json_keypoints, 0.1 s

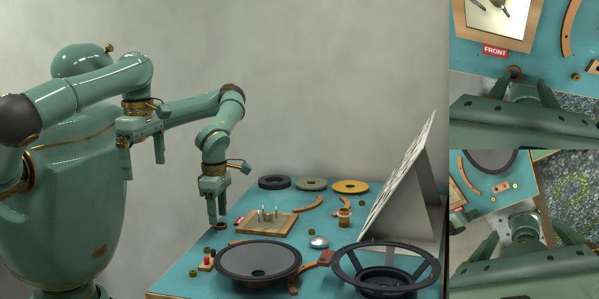R 405 -76 264, 0 0 -100, 0 -100 0, 110. L 430 183 47, 0 0 -100, 12 -99 0, 56. Base. Camera 1145 -1004 616, -48 84 -27, 88 48 -7
{"right": {"points": [404.9, -76.0, 383.7, 404.7, -11.0, 263.7, 404.8, -141.0, 263.7]}, "left": {"points": [430.1, 183.2, 166.5, 434.6, 144.8, 46.7, 425.5, 220.6, 46.4]}, "base": [0.0, 0.0, 0.000]}

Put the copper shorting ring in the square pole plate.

{"right": {"points": [404.8, -75.7, 383.7, 404.6, -10.7, 263.7, 404.6, -140.7, 263.7]}, "left": {"points": [425.5, 198.5, 166.8, 430.0, 160.0, 47.0, 420.9, 235.8, 46.7]}}
